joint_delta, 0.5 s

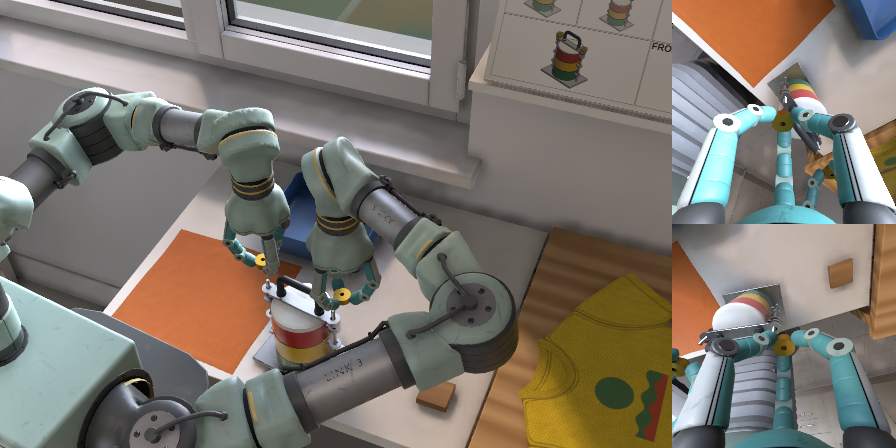R joints 109 47 -94 116 -112 115 -16, 426 -214 204, -1 0 -100, -68 -74 0, 20, tips 0 -18 146, 16 9 146, -15 9 146. L joints 97 2 -78 92 -128 128 40, 427 -76 209, 0 0 -100, 99 -12 0, 19, tips 0 17 146, 16 -10 146, -15 -8 146. Torso joints 267. Base. Camera -309 -677 1205, 60 38 -70, 50 -86 -4

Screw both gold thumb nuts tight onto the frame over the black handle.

R495479511508504498531485t500509496i487493494m513493493 L495500498504497496504485t501491496i486508492m513505494 B500500500
